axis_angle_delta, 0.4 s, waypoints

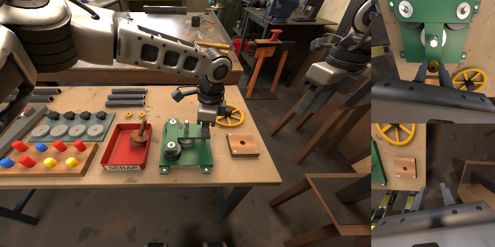R 419 -324 982, 0 0 -100, 29 -96 0, 36. L 437 -63 883, 0 0 -100, 98 -20 0, 27. Base. Head 0 46. Camera 121 0 1233, 70 0 -72, 0 -100 0

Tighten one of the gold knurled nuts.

right position: 0.0 -0.1 0.0
left position: 0.0 0.0 0.1; rotation: 0.00 0.00 -1.00 43.6; gripper: 1.6
base: 0.0 0.0 0.0
head: 0.1 -0.2
